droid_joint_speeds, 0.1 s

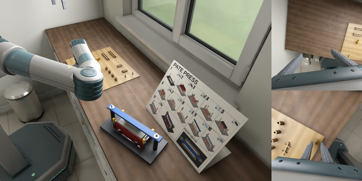R joints 74 73 -86 138 -102 86 -28, 393 -351 44, 0 0 -100, -100 -5 0, 34. L joints 109 37 -94 81 104 -100 45, 676 257 292, 0 0 -100, 0 -100 0, 128. Torso joints 660. Base. Camera -72 -1119 795, 56 48 -68, 65 -76 0

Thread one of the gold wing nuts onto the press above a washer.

[-0.09, -0.01, -0.04, -0.02, -0.11, -0.06, 0.01, 0.74, 0.00, 0.00, 0.00, 0.00, 0.00, 0.00, 0.00, 0.00, 0.000, 0.000, 0.000, 0.00]
